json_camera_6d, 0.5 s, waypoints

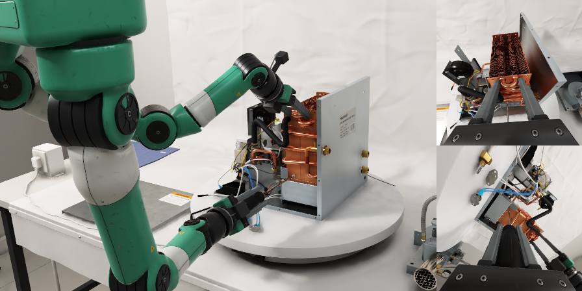R 102 126 1262, 62 -28 74, -48 -87 8, 27. L 200 -83 1309, 54 32 78, 79 14 -60, 42. Base. Camera 689, -6 -95 -30
{"right": {"position": [0.102, 0.126, 1.262], "rotation": [-0.622, 0.404, 0.670, -0.484, -0.872, 0.077], "gripper": 0.027}, "left": {"position": [0.200, -0.083, 1.309], "rotation": [0.302, -0.936, 0.180, 0.787, 0.138, -0.601], "gripper": 0.042}, "base": [0.000, 0.000, 0.000]}

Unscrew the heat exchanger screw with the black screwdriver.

{"right": {"position": [0.105, 0.123, 1.267], "rotation": [-0.345, 0.747, 0.569, -0.709, -0.604, 0.363], "gripper": 0.000}, "left": {"position": [0.200, -0.083, 1.311], "rotation": [0.303, -0.936, 0.178, 0.787, 0.140, -0.601], "gripper": 0.033}, "base": [0.000, 0.000, 0.000]}
